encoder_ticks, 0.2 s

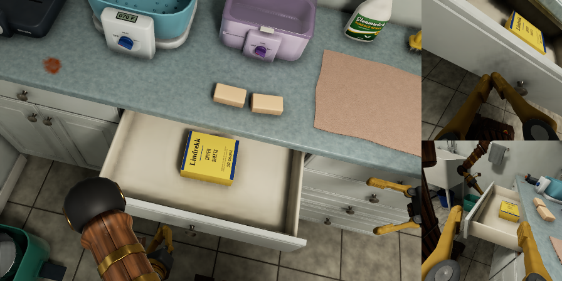R joints 103 34 30 88 36 -61 37, 450 -106 960, -15 96 -23, 99 15 1, 100. L joints 82 44 2 120 142 -86 24, 311 367 765, 82 -1 -57, 40 -70 59, 0. Torso joints 437. Camera 164 307 1686, 43 0 -90, 21 -97 10
3219,2434,2384,3052,2452,1357,2465,100,2979,2545,2067,3418,3664,1065,2320,0,437

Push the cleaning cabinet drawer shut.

3218,2434,2384,3051,2452,1356,2465,100,2979,2542,2068,3416,3671,1069,2317,0,438
